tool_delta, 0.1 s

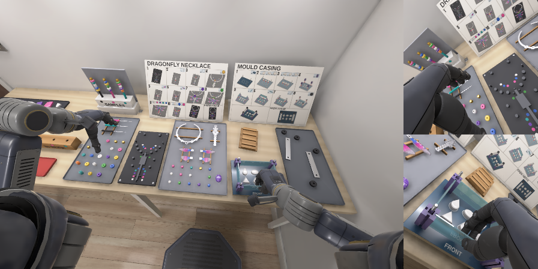R 228 608 211, 1 100 7, 3 -7 100, 0, tips 15 39 124, 24 54 125, 7 54 125, -10 43 56, -22 42 51. L -333 435 329, 0 100 0, -9 0 -100, 96, tips 15 12 123, 21 -106 124, 4 -106 125, -13 -107 122, -28 -104 102. Base. Camera 665, 0 79 61, 100 0 0

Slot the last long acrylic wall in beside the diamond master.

R500500501500500500503t500498500i500502500m500502500r500499500l501500500 L500500500 B500500500
